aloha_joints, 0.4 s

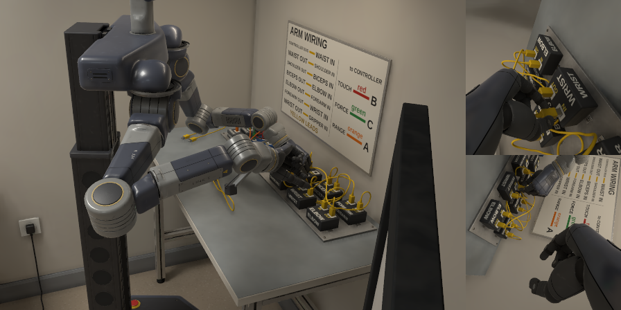R joints 98 70 -91 122 99 -40 -98, 455 -240 1052, 85 0 -53, 0 100 0, 19, tips 15 23 124, 15 71 125, 6 43 74, -10 40 66, -21 39 59. L joints 50 36 -83 101 32 -55 -39, 520 85 877, 50 18 -85, -34 94 0, 2, tips 15 -35 124, 16 -60 125, 7 -45 63, -10 -43 56, -22 -42 51. Torso joints 601. Base. Camera 222 -1323 1637, 4 90 -43, 100 -3 3
[0.879, 0.632, -1.455, 1.765, 0.551, -0.967, -0.681, 0.02, 0.015, -0.035, 0.124, 0.016, -0.060, 0.125, 0.007, -0.045, 0.063, -0.010, -0.043, 0.056, -0.022, -0.042, 0.051, 1.705, 1.213, -1.582, 2.136, 1.719, -0.691, -1.711, 0.20, 0.015, 0.023, 0.124, 0.015, 0.071, 0.125, 0.006, 0.043, 0.074, -0.010, 0.040, 0.066, -0.021, 0.039, 0.059, 0.601, 0.000, 0.000, 0.000]

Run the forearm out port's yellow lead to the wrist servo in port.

[0.769, 0.752, -1.316, 1.627, 0.884, -1.086, -0.692, 0.00, 0.017, -0.058, 0.115, 0.019, -0.038, 0.116, 0.007, -0.045, 0.063, -0.011, -0.042, 0.056, -0.022, -0.041, 0.051, 1.707, 1.213, -1.581, 2.138, 1.722, -0.692, -1.712, 0.20, 0.015, 0.023, 0.124, 0.015, 0.070, 0.125, 0.006, 0.044, 0.074, -0.010, 0.040, 0.066, -0.021, 0.040, 0.058, 0.601, 0.000, 0.000, 0.000]
